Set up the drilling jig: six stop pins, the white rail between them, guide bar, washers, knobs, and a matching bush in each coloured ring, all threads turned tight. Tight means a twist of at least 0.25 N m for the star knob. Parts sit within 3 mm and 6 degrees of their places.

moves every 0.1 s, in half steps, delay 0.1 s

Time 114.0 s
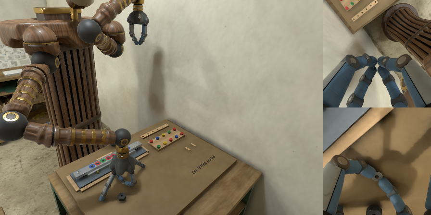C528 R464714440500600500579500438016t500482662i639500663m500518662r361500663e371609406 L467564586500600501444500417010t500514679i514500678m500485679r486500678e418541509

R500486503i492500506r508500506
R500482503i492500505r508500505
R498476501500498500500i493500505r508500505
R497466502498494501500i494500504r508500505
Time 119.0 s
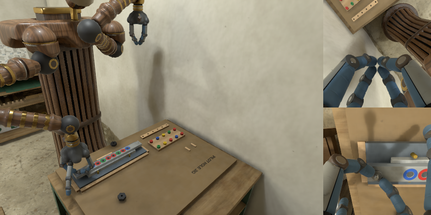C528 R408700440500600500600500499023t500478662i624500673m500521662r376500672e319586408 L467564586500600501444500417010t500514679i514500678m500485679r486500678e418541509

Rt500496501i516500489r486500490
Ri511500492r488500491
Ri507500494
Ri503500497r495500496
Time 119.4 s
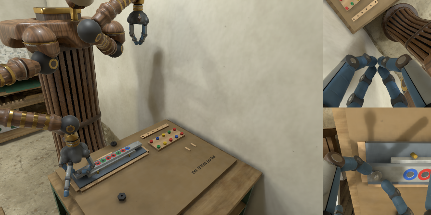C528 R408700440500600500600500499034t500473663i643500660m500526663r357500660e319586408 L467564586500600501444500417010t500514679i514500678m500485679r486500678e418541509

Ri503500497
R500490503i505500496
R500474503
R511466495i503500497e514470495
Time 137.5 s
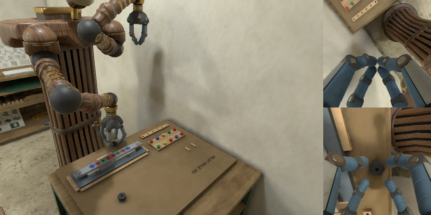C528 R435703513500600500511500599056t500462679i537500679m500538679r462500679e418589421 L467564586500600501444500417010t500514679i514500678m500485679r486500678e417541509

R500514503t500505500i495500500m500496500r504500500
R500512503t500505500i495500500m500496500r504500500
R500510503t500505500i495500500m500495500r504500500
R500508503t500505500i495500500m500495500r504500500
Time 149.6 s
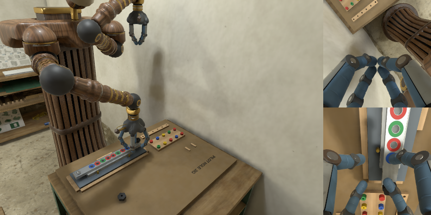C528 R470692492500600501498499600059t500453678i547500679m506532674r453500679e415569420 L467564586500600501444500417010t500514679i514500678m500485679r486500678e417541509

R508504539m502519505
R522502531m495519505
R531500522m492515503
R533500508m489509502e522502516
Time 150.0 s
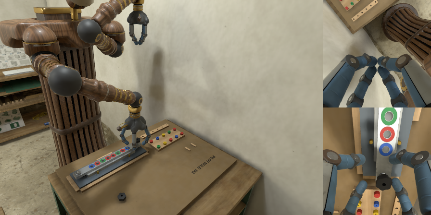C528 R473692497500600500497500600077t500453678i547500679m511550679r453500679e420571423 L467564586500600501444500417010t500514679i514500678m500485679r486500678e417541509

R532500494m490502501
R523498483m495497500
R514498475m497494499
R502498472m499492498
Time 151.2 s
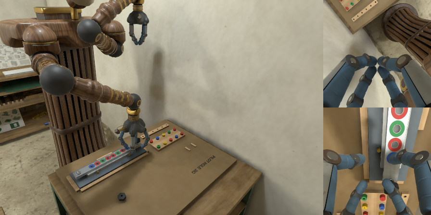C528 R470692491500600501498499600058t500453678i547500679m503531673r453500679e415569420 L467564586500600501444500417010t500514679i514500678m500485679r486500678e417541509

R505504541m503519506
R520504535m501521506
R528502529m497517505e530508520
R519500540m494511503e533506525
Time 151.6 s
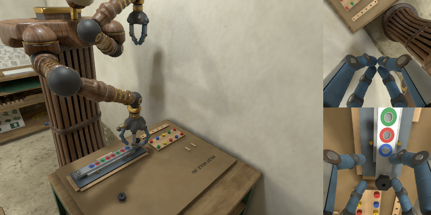C528 R472693497500600500497500600076t500453678i547500679m512549679r453500679e419571423 L467564586500600501444500417010t500514679i514500678m500485679r486500678e417541509

R508498551m489504501e533508525
R500498537m492495499e522506516
Rm495492498
hold
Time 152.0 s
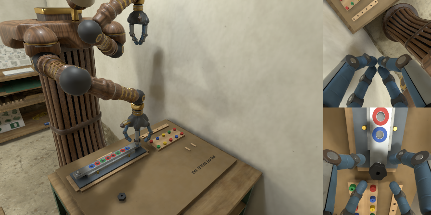C528 R474693505500600500497500600080t500453678i547500679m501553680r453500679e426572428 L467564587500600501444500417010t500514679i514500678m500485679r486500678e417541509

Rm499496499
R498496501t500502501i497500500m499497500r503500500
R500482503t500504501i495500500m500495500r505500500
R498468501t500504500i495500500m500495500r505500500
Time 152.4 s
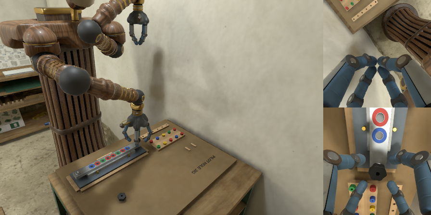C528 R474692505500600500497500600073t500454679i545500679m500547679r454500679e426572428 L467564586500600501444500417010t500514679i514500678m500485679r486500678e417541509

R496462488500498500500t500505500i496500500m500495500r504500500
R496466468500496500500t500503499i497500499m500497499r503500499e471472481
R493482436500494500500t500507498i491500497m500492497r509500497e456476470
R490500408500492500500t500501500i499500500m500499500r501500500e438488459
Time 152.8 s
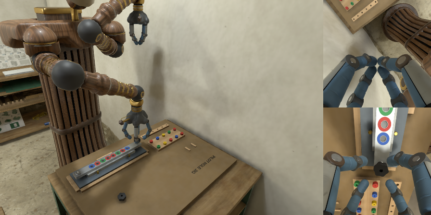C528 R473685496500600500494500600060t500461678i539500678m500540678r461500678e419565423 L467564587500600500444500417010t500514679i514500678m500485679r486500678e417540509

R488510395500490500500e428496456
R489510394500490500500e433498462
R489508397500490500500m500501501e436496467
R489510397497492500500t500499500
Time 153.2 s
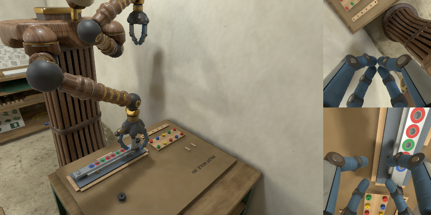C528 R471687475500600501487499599060t500461679i539500679m500540679r460500678e407564416 L467564586500600501444500417010t500514679i514500678m500485679r486500678e417541509

R490510398497492500500
R489510397500490500500e443504477
R489510397500490500500
R489510397497492500500
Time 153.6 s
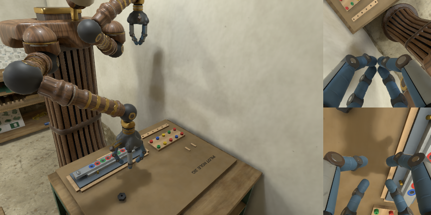C528 R469689451500600501480499598061t500460679i540500679m500541679r460500679e393564410 L467564586500600501444500417010t500514679i514500678m500485679r486500678e417541509

R489510397497492500500e457512485
R490512398499490498500e461514487
R490518401499490498500e470522490
R490526408498492501500e476532490
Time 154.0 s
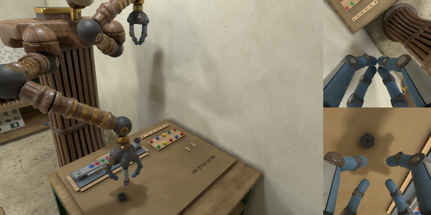C528 R466693425500600501472499596061t500460679i540500679m500540679r460500679e380567405 L467564586500600501444500417010t500514679i514500678m500485679r486500678e418540509

R493536436497494500500e491534494
R496540468497496500500
R499526491
hold
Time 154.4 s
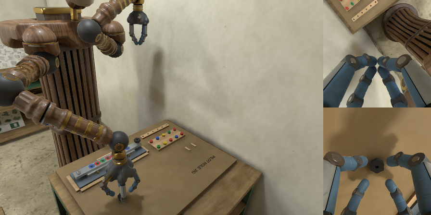C528 R465701415500600500469500595061t500460679i540500679m500540679r460500679e378573404 L467564586500600501444500417010t500514679i514500678m500485679r486500678e418541509

hold
hold
hold
hold
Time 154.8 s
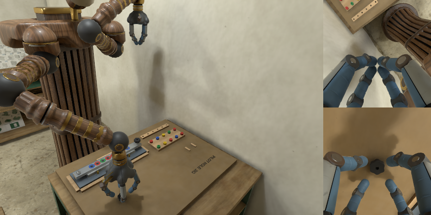C528 R465701415500600500469500595061t500460679i540500679m500540679r460500679e379573404 L467564586500600501444500417010t500514679i514500678m500485679r486500678e418540509

hold
R501496504500498500500
hold
hold
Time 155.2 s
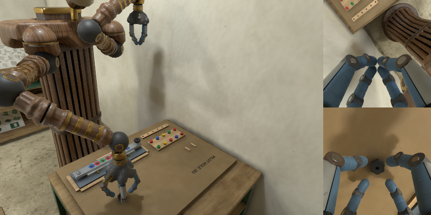C528 R465701415500600500468500595061t500460679i540500679m500540679r460500679e379573405 L467564586500600501444500417010t500514679i514500678m500485679r486500678e418541509

hold
R500506503t500505500i495500500m500495500r504500500
R498516504
R498518504t500505500i495500500m500494500r504500500
R500514503t500505500i495500500m500494500r505500500
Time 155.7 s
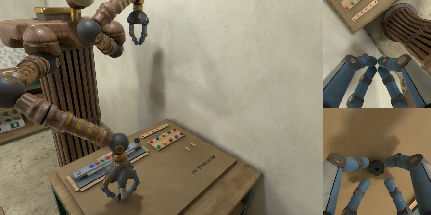C528 R465704415500600500468500595052t500464679i535500679m500536679r464500679e379576404 L467564586500600501444500417010t500514679i514500678m500485679r486500678e418541509

R500512503t500505500i495500500m500494500
R500514503t500505500i495500500m500494500r505500500
R500510503t500505500i495500500m500494500r505500500
R501506504t500505500i495500500m500494500r505500500
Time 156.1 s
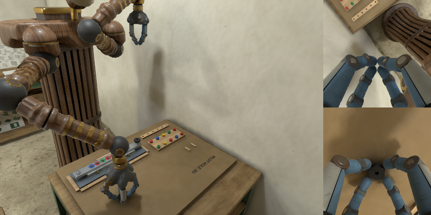C528 R465707415500600500468500595039t500471679i530500679m500529679r469500679e380578404 L467564586500600501444500417010t500514679i514500678m500485679r486500678e418541509

Rt500505500i495500500m500494500r505500500
Rt500499500i495500500m500497499r505500500
Rt500499500i500500499m500499499r505500500
Rt500504499i496500498m500494498r503500499
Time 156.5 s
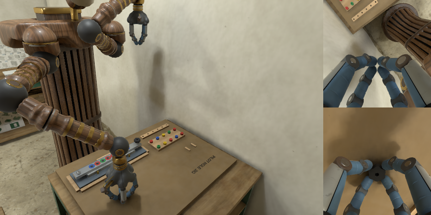C528 R465707415500600500468500595035t500472679i527500680m500526680r473500679e380578404 L467564586500600501444500417010t500514679i514500678m500485679r486500678e418541509

Rt500509497i489500495m500488495r509500495
R498496501t500513495i482500492m500482492r515500492
R498484501t500510495i486500493m500485492r512500493e500492500
R494468505i487500494m501485493r512500494e492478499
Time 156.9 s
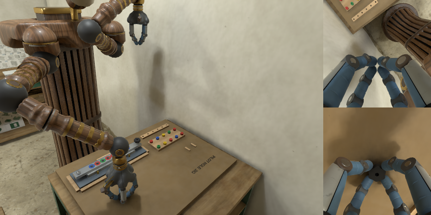C528 R465706415500600500468500595032t500474679i526500679m499525679r474500678e379577404 L467564586500600501444500417010t500514679i514500678m500485679r486500678e418540509

R475458513500502500500e479466498
R450458524r512501495e459464495
R431458531500502500500i486500493m501484492r512501494e446462495
R422462535500504500500t500511494i484499492m501483491r514501493e440458496
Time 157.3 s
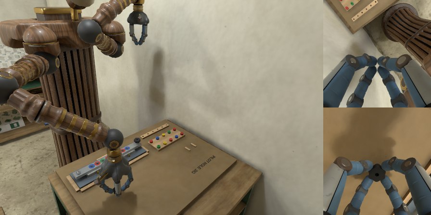C528 R458698418500600499469501595032t500474679i526500679m499525679r474500678e374571404 L467564586500600501444500417010t500514679i514500678m500485679r486500678e418541509

R417470539t500512494i483499491m501481490r516501492e440462499
R416470537501502502500t500513494i482500491m501480490r517501492e440460502
R416470537501504502500e435464503
R417470539
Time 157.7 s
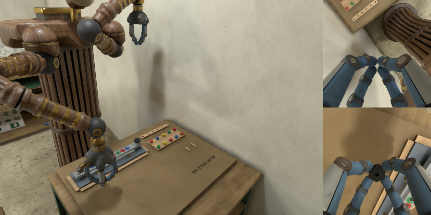C528 R439692426501600499471501596031t500474679i526500679m499525679r475500678e360560404 L467564586500600501444500417010t500514679i514500678m500485679r486500678e418541509

R417468539501502502500e414496504
R416468537501504502500e409500507
R416472537e423482514
R422472535501502502500e433474517
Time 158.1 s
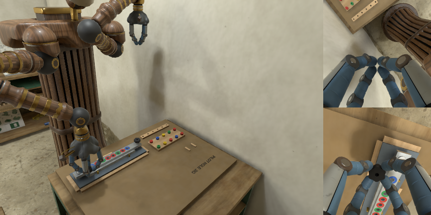C528 R420685434501600499474501597031t500474679i526500679m499525679r475500678e341556405 L467564586500600501444500417010t500514679i514500678m500485679r486500678e418541509

R438476530501502502500e433496514
R457484522e440518509
R477492512501502502500e465520503
Rt500511494i485499492m501482491r513502493e490508500
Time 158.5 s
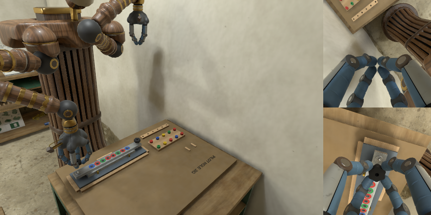C528 R408681440500600500475500597031t500474679i526500679m499525679r475500678e326554409 L467564586500600501444500417010t500514679i514500678m500485679r486500678e418541509

Rt500509496i487499494m501485493r511502495
hold
R501498504
R496504505r511501495
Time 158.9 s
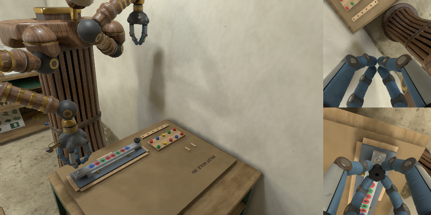C528 R408681440500600500475500597032t500474679i526500679m500525679r474500679e325555409 L467564586500600501444500417010t500514679i514500678m500485679r486500678e418541509

R496510505
R498516504
R500520503
R500522503
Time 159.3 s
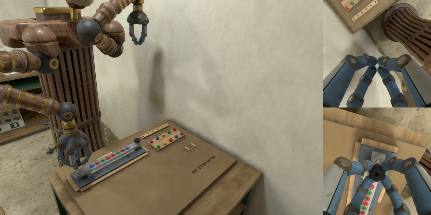C528 R407684440500600500476500597032t500474679i526500679m500525679r474500679e325558408 L467564586500600501444500417010t500514679i514500678m500485679r486500678e418541509

R500520503
R500520503
R500520503
R500514503
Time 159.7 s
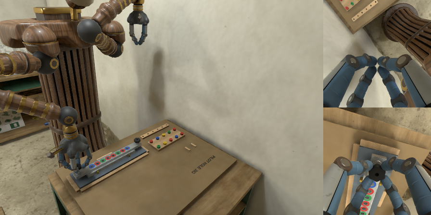C528 R407690440500600500475500597032t500474679i526500679m500525679r474500679e326563407 L467564586500600501444500417010t500514679i514500678m500485679r486500678e418540509

R500508503
R500506503
R500506503
hold
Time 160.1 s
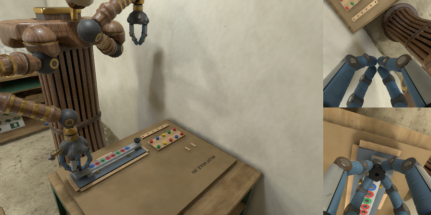C528 R407692440500600500475500597032t500474679i526500679m500525679r474500679e327565406 L467564586500600501444500417010t500514679i514500678m500485679r486500678e418540509

hold
Rt499510495m501483492
R500498503t499512494i484500492m501481490r513501494
Rt499513493i482500491m501479488r515501492
R500500503
R500502503
R500502503499502498500m500479489r514501493
R500502503500512500500
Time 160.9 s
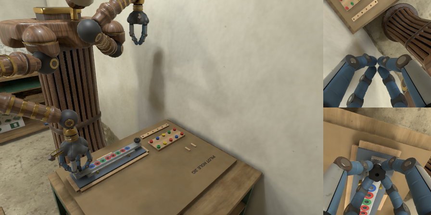C528 R407692440500600500476500597031t500474679i526500679m500525679r475500678e326566406 L467564586500600501444500417010t500514679i514500678m500485679r486500678e418541509

R500502503500546500500
R500502503500580500500e478536501
R500502503500594500500
R500502503500598500500
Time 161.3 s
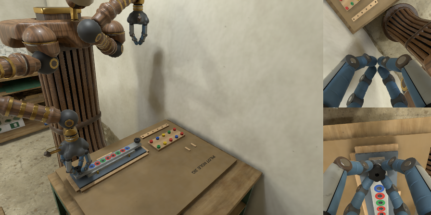C528 R407692440500600500518500598031t500474679i526500679m500525679r475500678e324570407 L467564586500600501444500417010t500514679i514500678m500485679r486500678e418541509

R500502503499598498500
R500502503499598498500e475550506
R500502503500598500500
R501502504500598500500
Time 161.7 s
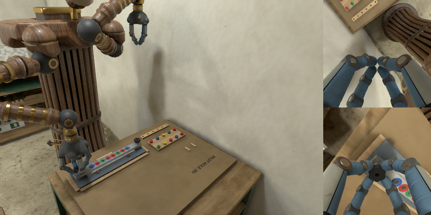C528 R407692440500600500580500559031t500474679i526500679m500525679r475500678e317580408 L467564586500600501444500417010t500514679i514500678m500485679r486500678e418540509

R500502503500598500500
R500502503500598500500e479556513
R501502504500598500500
R501502504500598500500
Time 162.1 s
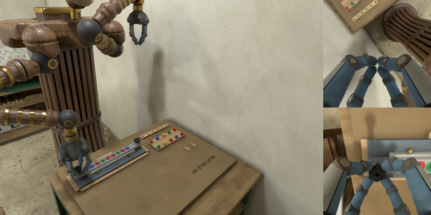C528 R407692440500600500599500488031t500474679i526500679m500525679r475500678e312592410 L467564586500600501444500417010t500514679i514500678m500485679r486500678e418540509

R500502503500598500500e483556517
R500502503500600500500
R501502504500602500500
R499502506500602500500e485562523
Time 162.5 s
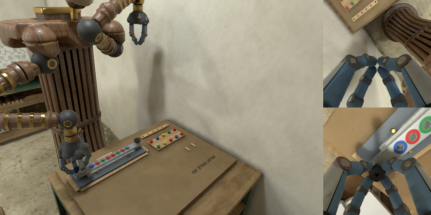C528 R407692440500600500556500417031t500474679i525500679m499525679r474500678e307609416 L467564586500600501444500417010t500514679i514500678m500485679r486500678e418540509

R501502504500602500500
R501502504498602501500
R501502504498602501500e494566529
R501502504500602500500
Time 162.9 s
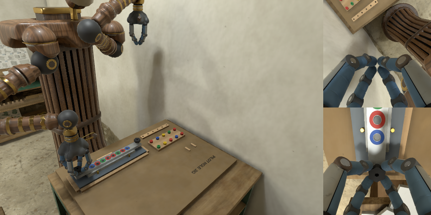C528 R407692440500600500491500400031t500474678i525500679m499525679r474500678e306619420 L467564586500600501444500417010t500514679i514500678m500485679r486500678e418541509

R501502504500602500500e496568535
R501502504500584500500
R501502504500542500500
hold
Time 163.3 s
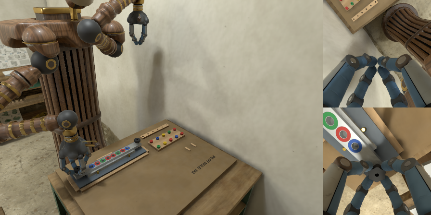C528 R407692440500600501431501427031t500474678i525500678m499525679r474500678e305632427 L467564586500600501444500417010t500514679i514500678m500485679r486500678e418541509

hold
R501502504498498501500t499511495i486500493m501482491r511501495
R501502504500494500500t500504498i495500498m500493497r504500498
R501502504500492500500t500499500i501500500m500501500r499500500
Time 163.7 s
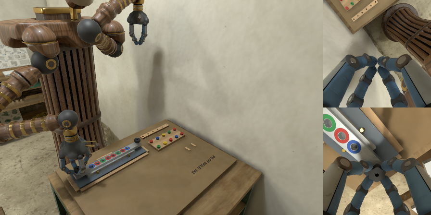C528 R407692440500600500432500427032t500474678i526501679m499526679r474500678e305633427 L467564586500600501444500417010t500514679i514500678m500485679r486500678e418541509

R501502504500494500500r499500500
R501502504500494500500t500498500i502499500m501501500r499500500
R500500503500486500500t500497500i502499500m501501500r498500500
R500500503500452500500t500495500i506499500m501505499r495500500e499466481
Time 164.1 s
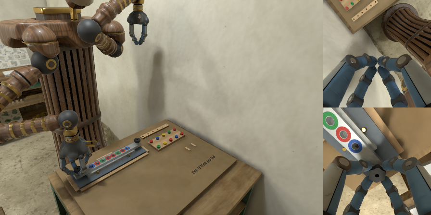C528 R408693440500600500436500423036t500472679i527501679m499528680r472500679e305632427 L467564586500600501444500417010t500514679i514500678m500485679r486500678e418541509

R500498503500418500500t500490500i511500500m501513499r489500500
R500496503500404500500t500485500i515500500m501517499r485500500e501434467
R498498504502402499500t500486500i514500500m501515500r486500500
R500498503502402499500i510500500e503438473
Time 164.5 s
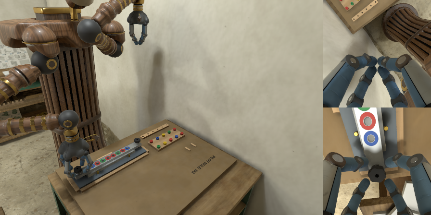C528 R408693440499600500492500400062t500459679i539500679m500541678r460500679e306622421 L467564586500600501444500417010t500514679i514500678m500485679r486500678e418540509

R500498503500402500500
R500496503500402500500m500501500
R500498503500402500500e511438477
R500498503500402500500
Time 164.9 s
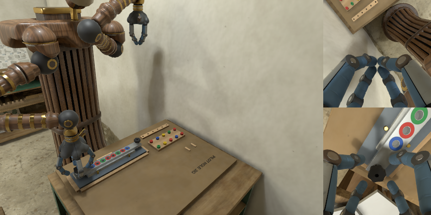C528 R408693440500600500571500429074t500453679i547500679m500547679r454500679e309605414 L467564586500600501444500417010t500514679i514500678m500485679r486500678e418541509

R500496503500402500500
R500496503502402499500
R500498503500402500500e515442484
R500498503500402500500
